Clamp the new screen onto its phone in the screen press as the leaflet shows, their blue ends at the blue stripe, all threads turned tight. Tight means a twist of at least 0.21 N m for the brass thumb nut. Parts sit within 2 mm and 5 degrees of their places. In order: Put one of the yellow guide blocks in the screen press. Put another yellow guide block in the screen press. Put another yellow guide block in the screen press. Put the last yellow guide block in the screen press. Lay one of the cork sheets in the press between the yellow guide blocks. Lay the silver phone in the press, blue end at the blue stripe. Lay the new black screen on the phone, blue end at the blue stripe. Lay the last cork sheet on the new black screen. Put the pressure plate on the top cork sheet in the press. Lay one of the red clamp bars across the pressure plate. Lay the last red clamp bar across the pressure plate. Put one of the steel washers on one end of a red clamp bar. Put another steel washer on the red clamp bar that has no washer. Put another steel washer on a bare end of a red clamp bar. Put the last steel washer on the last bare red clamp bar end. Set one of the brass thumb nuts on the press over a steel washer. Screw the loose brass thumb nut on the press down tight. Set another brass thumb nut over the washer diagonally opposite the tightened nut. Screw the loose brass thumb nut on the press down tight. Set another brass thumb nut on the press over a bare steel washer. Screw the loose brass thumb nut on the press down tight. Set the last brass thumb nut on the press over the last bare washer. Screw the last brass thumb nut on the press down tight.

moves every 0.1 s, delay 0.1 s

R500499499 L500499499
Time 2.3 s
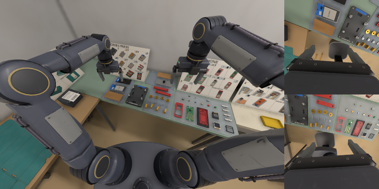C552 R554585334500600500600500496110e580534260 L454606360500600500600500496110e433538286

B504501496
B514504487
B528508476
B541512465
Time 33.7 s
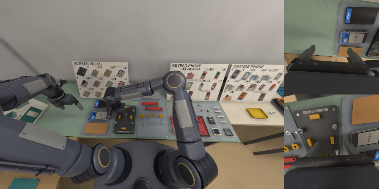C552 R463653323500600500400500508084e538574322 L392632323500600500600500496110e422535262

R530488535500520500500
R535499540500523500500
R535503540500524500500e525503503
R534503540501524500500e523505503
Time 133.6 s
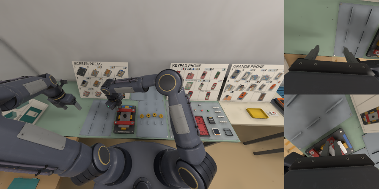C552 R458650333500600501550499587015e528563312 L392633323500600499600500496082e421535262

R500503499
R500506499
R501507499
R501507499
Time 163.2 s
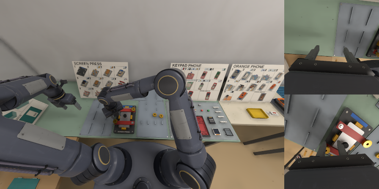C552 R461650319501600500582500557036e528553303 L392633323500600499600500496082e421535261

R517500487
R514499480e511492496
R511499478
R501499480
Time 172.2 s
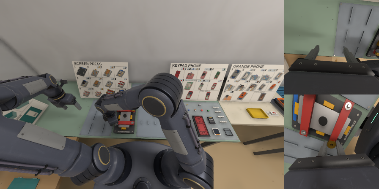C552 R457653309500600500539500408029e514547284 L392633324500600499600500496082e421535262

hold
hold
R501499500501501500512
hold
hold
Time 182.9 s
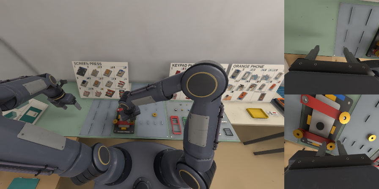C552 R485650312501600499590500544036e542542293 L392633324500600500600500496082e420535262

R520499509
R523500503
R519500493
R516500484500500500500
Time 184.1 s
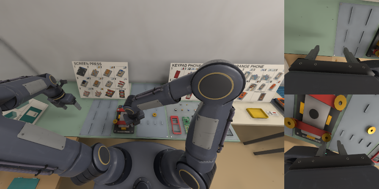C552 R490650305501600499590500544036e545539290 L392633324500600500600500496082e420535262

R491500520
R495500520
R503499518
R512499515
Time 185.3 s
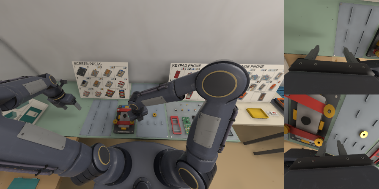C552 R496651310500600500590500543036e550539290 L392633323500600499600500496082e420535262

R482500488
R480500495
R482499506
R485499515
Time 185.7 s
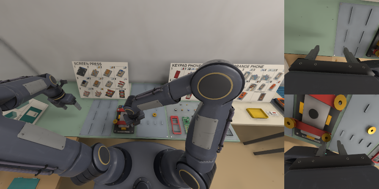C552 R490651305501600499590500544036e545539289 L392633324500600500600500496082e420535262

R490500520
R495500520
R504499518
R513499515
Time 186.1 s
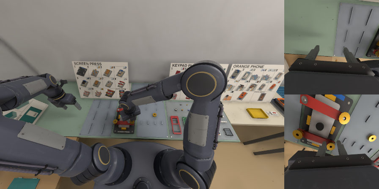C552 R485651313500600499590500544036e542543294 L392633324500600499600500496082e421535262

R520500510
R522500502
R518499493
R516499484
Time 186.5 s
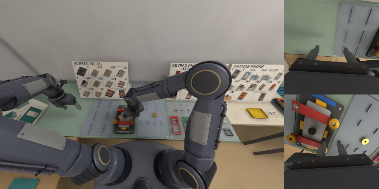C552 R491651317500600499590500544036e546542294 L392633323500600499600500496082e420535262

R512499477
R507499476
R498500480
R489500482
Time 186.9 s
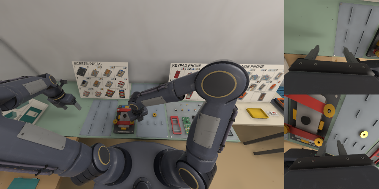C552 R496651310500600500590500543035e549539289 L392633323500600499600500496082e420535262

R482500488
R479500495
R481500506
R485499515
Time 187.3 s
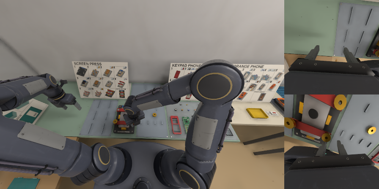C552 R490651305501600499590500544036e544539289 L392633324500600500600500496082e420535262

R490499520
R495500520e499508512
R504500517e505506510
R513500515
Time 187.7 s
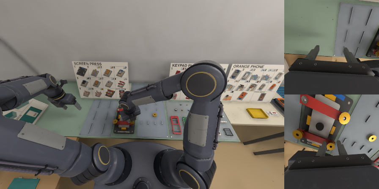C552 R485651313500600499590500544036e542542294 L392633324500600499600500496082e421535262

R520499510
R523499503
R519500493
R516500484
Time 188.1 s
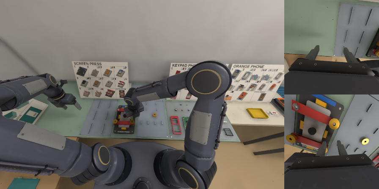C552 R491651317500600499590501544036e547542294 L392633323500600499600500496082e420535262

R512500478
R507500476
R498500479
R489500482
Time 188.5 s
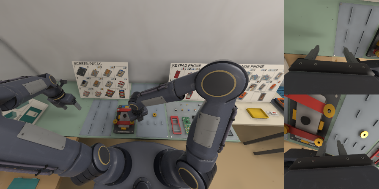C552 R496651310500600500590500543036e550539290 L392633323500600499600500496082e420535262

R482500488
R477499495
R479499506
R483500514
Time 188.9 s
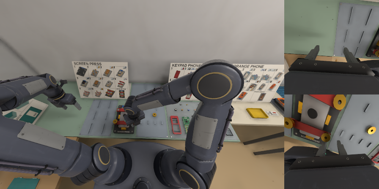C552 R490651305501600499590499544035e545540290 L392633324500600500600500496082e420535262

R489501513
R496503504
hold
R500500498
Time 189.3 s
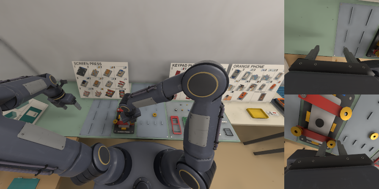C552 R485652309500600499590500544036e542542292 L392633324500600499600500496082e420535262

hold
hold
R501500499500500500493
hold
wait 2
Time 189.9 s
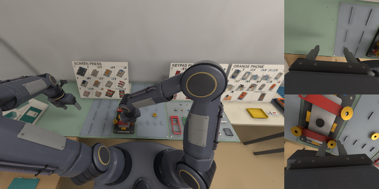C552 R485652309500600499590500544036e541542292 L392633324500600499600500496082e420535262

hold
R501499499500500500493
hold
hold
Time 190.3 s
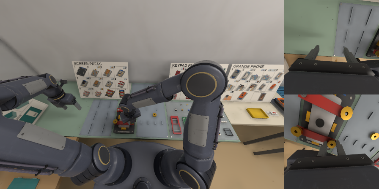C552 R485652309500600499590500544029e541542292 L392633323500600499600500496082e420535262

R501499499501503501500
R501499499501519500500
R501499499500538500500
R500499499500547500500
R501500499501548500500
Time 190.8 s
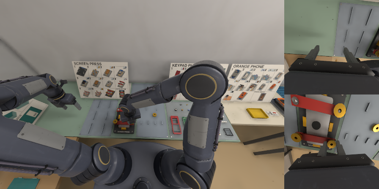C552 R485652309500600500599500517029e540540290 L392633323500600499600500496082e420535262

R501500499501548500500
R501500499501549500500
R501499499500549500500
R501499499500546500500
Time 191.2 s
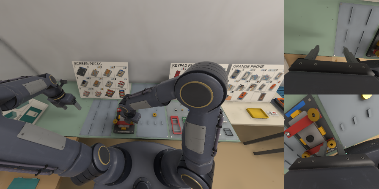C552 R485652309500600500581500442029e533538282 L392633324500600499600500496082e420535262

R501499499500528500500e495499495
hold
R501500500500502500493
hold
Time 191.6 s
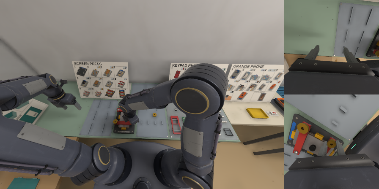C552 R485652309500600500558500418028e532538281 L392633324500600499600500496082e420535262

hold
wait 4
R502500500501511500500
R502500500501522500500
R501500499500527500504
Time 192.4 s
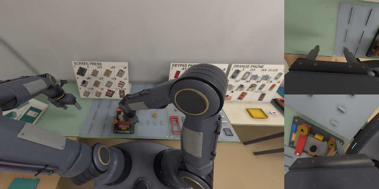C552 R485652309500600500549500413029e532537280 L392633324500600499600500496082e420535262

R500500499500525500500
R500499499500516500504
hold
hold
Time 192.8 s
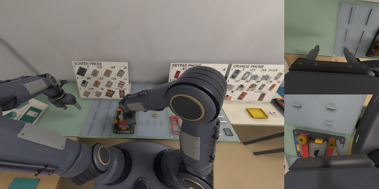C552 R485652309501600500522500402029e529537277 L392633324500600499600500496082e420535262

hold
hold
R501499499501500500512
hold
R501500499
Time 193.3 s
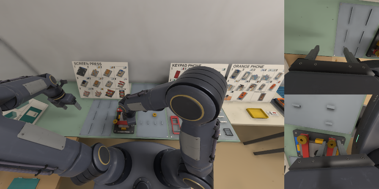C552 R485652309501600500522500402041e529537277 L392633324500600499600500496082e420535262

hold
R503495500500498500500
R506487501500495501500
R516485506500488501500
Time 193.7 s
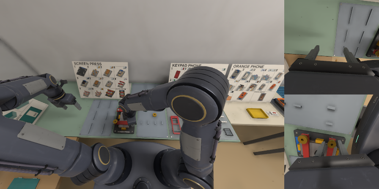C552 R486651309501600500524500403041e530537276 L392633324500600499600500496082e421535262

R530492512500477500500
R539500517500469500500
R543506518500466500500
R543509519500465499500
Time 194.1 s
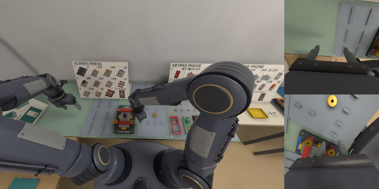C552 R498649315500600500556500417041e541535279 L392633324500600499600500496082e420535262

R544510519500464499500
R542509518500466500500
R540508516500468500500
R533507513500473500500
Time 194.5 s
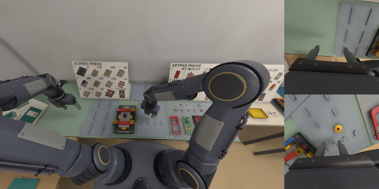C552 R516653323500600500589500455041e553537285 L392633323500600499600500496082e420535262

R525505510500480500500
R515503506501488500500
R507501502
hold
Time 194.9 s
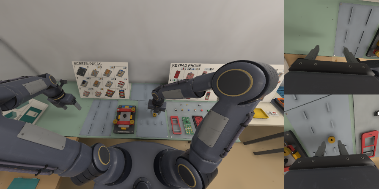C552 R525655327500600501598501480041e561538287 L392633323500600499600500496082e420535262

R500499499500500499500
hold
R501500500500500500500
R501500499
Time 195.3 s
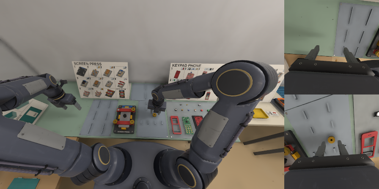C552 R525655327500600500598500480041e561538287 L392633323500600499600500496082e420535262

hold
R500499499
R500501500
R500509500
R500518499
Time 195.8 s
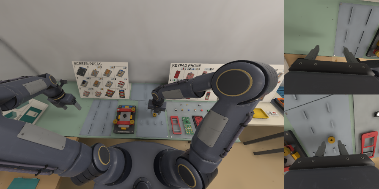C552 R525656327500600501598500480041e560539289 L392633323500600499600500496082e420535262

R500520499
R501517499
R501509499
hold
